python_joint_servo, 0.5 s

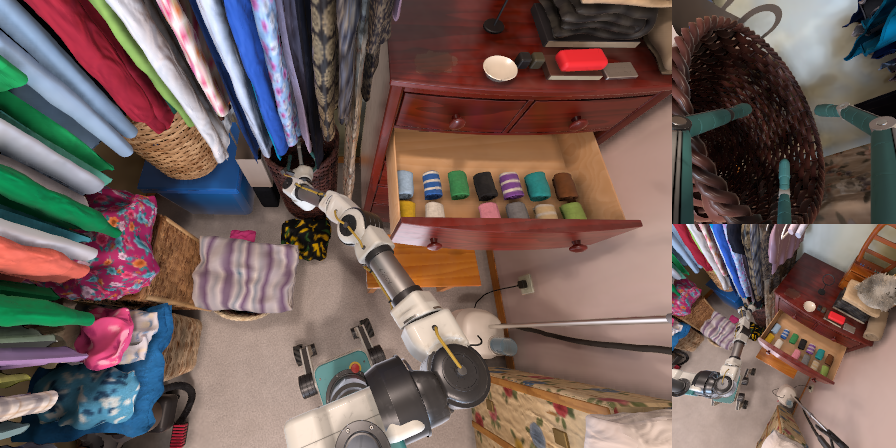R joints 90 -1 -133 32 -163 39 2, 986 -130 623, 94 -18 -31, -1 -88 48, 93, tips 0 -54 199, 44 26 200, -45 27 200. Torso joints 179. Base. Camera 235 -23 1669, 34 -12 -93, -34 -94 0
arm.servo_j([1.562, -0.019, -2.319, 0.565, -2.845, 0.689, 0.034])
arm.gripper.move(0.093)
arm.move_thumb(0.000, -0.054, 0.199)
arm.move_index(0.044, 0.026, 0.200)
arm.move_middle(-0.045, 0.027, 0.200)
torso.move(0.179)
base.move(0.000, 0.000, 0.000)

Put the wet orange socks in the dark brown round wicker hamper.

arm.servo_j([1.550, -0.027, -2.324, 0.553, -2.861, 0.696, 0.045])
arm.gripper.move(0.092)
arm.move_thumb(0.000, -0.052, 0.199)
arm.move_index(0.044, 0.025, 0.199)
arm.move_middle(-0.047, 0.025, 0.199)
